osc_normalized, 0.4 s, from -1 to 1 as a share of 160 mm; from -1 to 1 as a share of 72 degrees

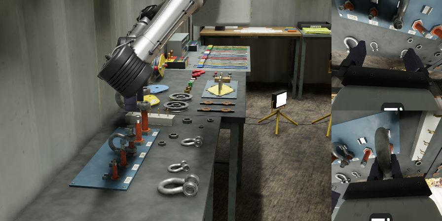R 342 -95 180, 0 -1 -100, -5 -100 1, 22. L 274 155 211, 0 0 -100, 0 -100 0, 94. Base. Camera -12 1426 597, 14 -94 -31, -99 -14 -2

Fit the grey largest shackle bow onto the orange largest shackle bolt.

[0.000, 0.000, -0.261, 0.000, 0.000, 0.000, 1.00, -0.002, 0.000, -0.001, 0.000, 0.000, 0.000, -1.00, 0.000, 0.000, 0.000]
